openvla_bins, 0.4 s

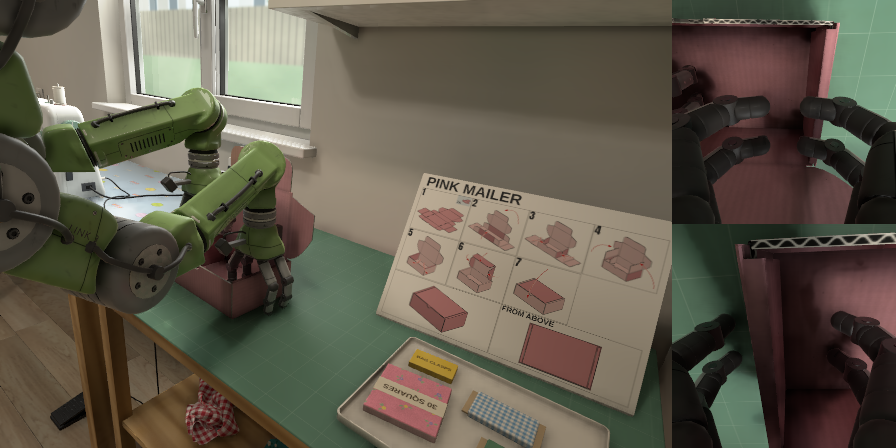R -151 139 763, -8 94 32, -78 -26 57, 79, tips 19 -48 146, 18 47 147, -18 48 147, -18 -48 147. L -276 24 835, -7 95 32, -78 -25 58, 21, tips 19 19 131, 18 -18 130, -18 -19 130, -18 19 130. Base. Camera 417, 9 -94 -33

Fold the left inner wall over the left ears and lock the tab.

140 69 102 127 136 130 255 128 112 128 128 139 127 128 149 128 128 112 128 116 111 127 129 142 130 44 128 128 128 128 128 128 128 128 128 128 128 128 128 128 128
